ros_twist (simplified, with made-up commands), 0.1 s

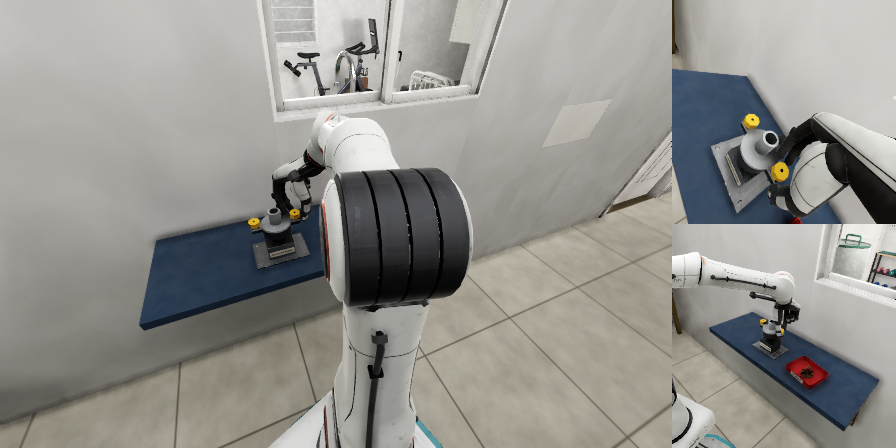R 571 -195 145, 1 -1 -100, 98 22 0, 45, tips 21 33 176, 34 99 178, 9 99 178, -14 57 94, -30 55 85. Base. Camera 7 102 613, 60 -48 -64, -63 -78 0

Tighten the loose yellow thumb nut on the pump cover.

twist: {linear: {x: 0.000, y: 0.000, z: 0.000}, angular: {x: 0.00, y: 0.00, z: 0.00}}
gripper: {position: 0.031}
thumb: {thumb_x: -0.001, thumb_y: 0.055, thumb_z: 0.000}
index: {index_x: 0.000, index_y: -0.055, index_z: 0.000}
middle: {middle_x: 0.000, middle_y: -0.056, middle_z: 0.000}
ring: {ring_x: 0.000, ring_y: 0.000, ring_z: 0.000}
little: {little_x: 0.000, little_y: 0.000, little_z: 0.000}
cmd_vel: {linear: {x: 0.000, y: 0.000}, angular: {z: 0.00}}
